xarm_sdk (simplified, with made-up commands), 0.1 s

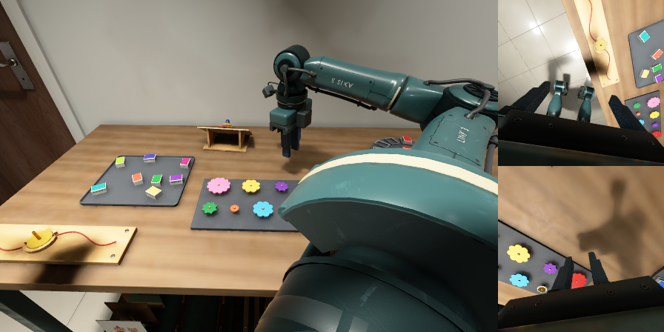R 284 -536 77, -8 -6 -99, -10 -99 7, 29. L 462 4 225, 0 0 -100, 0 -100 0, 110. Base. Head -54 37. Camera 80 -70 393, 47 -65 -60, -81 -59 0
right.set_servo_cartesian([284.1, -535.9, 76.9, 175.9, 4.1, -6.3])
right.set_gripper_position(226)
left.set_servo_cartesian([461.9, 4.2, 225.0, -180.0, 0.0, 0.0])
left.set_gripper_position(850)
base.move(0.0, 0.0, 0.0)
head.move(-53.9, 36.9)

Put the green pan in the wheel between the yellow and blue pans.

right.set_servo_cartesian([324.0, -496.4, 77.0, 176.2, 3.0, -12.5])
right.set_gripper_position(231)
left.set_servo_cartesian([462.0, 4.2, 224.8, -180.0, 0.0, 0.0])
base.move(0.1, 0.2, 0.0)
